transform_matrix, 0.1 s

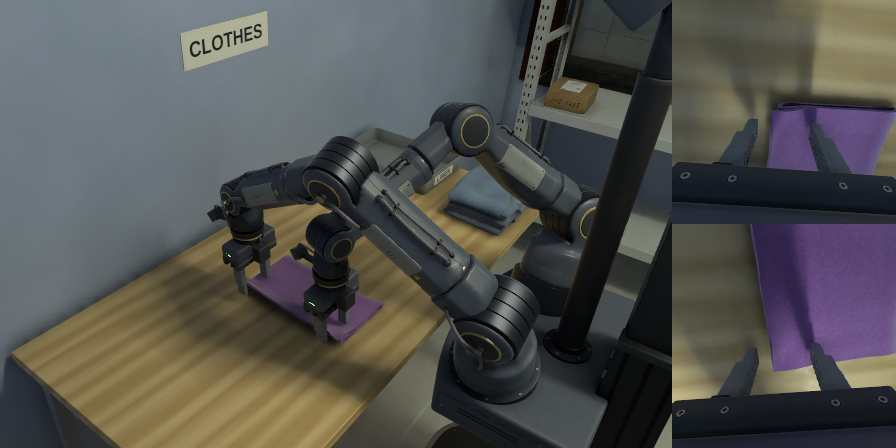R 362 227 35, 0 -8 -100, -4 -100 8, 57. L 581 218 37, 0 -7 -100, -4 -100 7, 57. Base. Camera -135 934 842, 48 -68 -55, -80 -59 3
right matrix: 0.999 -0.042 -0.003 0.362 -0.042 -0.996 -0.082 0.227 0.000 0.082 -0.997 0.035; gripper: 0.057
left matrix: 0.999 -0.040 -0.002 0.581 -0.040 -0.997 -0.074 0.218 0.001 0.074 -0.997 0.037; gripper: 0.057
base: 0.000 0.000 0.000

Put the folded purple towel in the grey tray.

right matrix: 0.999 -0.041 -0.004 0.362 -0.041 -0.996 -0.081 0.233 0.000 0.081 -0.997 0.047
left matrix: 0.999 -0.038 -0.001 0.581 -0.038 -0.996 -0.074 0.224 0.001 0.074 -0.997 0.049
